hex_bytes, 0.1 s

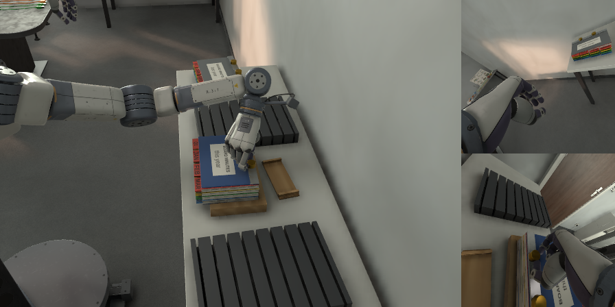R 46 722 786, -1 100 -4, -37 -4 -93, 6, tips 17 32 107, 18 61 107, 6 45 63, -10 43 56, -22 42 51. L -546 536 1320, 12 99 13, -67 17 -73, 10, tips 15 -35 124, 21 -59 126, 4 -60 125, -12 -60 121, -28 -62 109. Base. Camera 818, 0 65 76, 100 0 0

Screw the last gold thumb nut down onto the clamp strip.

80C7FA7FF800800800F247E67AE8217F384181A800800800800800800800800800800800800800800800E4F800800800800800800800800800800800800800800800800800800
